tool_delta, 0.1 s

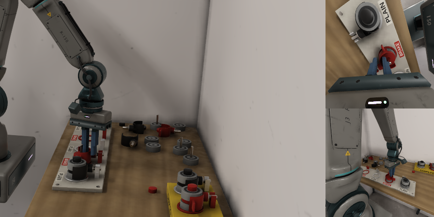R -173 486 1367, 1 100 0, -95 1 32, 15. Camera 543, 2 24 97, 100 -8 0

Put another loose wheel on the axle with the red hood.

R484494475500500500500
